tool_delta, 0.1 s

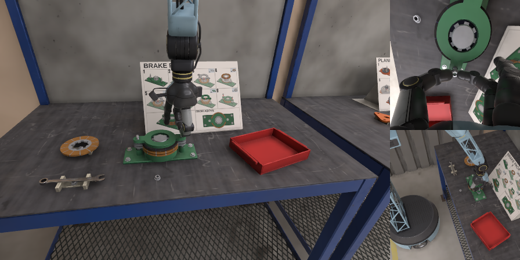R -31 357 630, 0 100 0, -34 0 94, 7, tips 0 -17 158, 30 96 176, 0 14 160, -30 96 176. Base. Camera 447, 2 49 87, 100 -4 0

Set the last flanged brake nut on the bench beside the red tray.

R493496489500500500493t500504498i500499500m500493497r500500500
